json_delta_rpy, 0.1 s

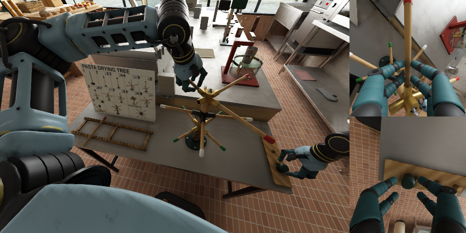R 445 -371 847, 0 1 -100, 92 39 0, 39, tips 19 -28 131, 19 28 131, -19 28 131, -19 -28 131. L 492 102 1107, 43 -17 -89, 71 -54 45, 10, tips 18 13 130, 19 -13 131, -19 -13 130, -19 13 131. Base. Camera 124 28 1369, 58 24 -78, 37 -93 0

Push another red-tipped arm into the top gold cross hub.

{"left": {"position": {"x": 0.0, "y": 0.0, "z": 0.6}, "grip": 0.15}}
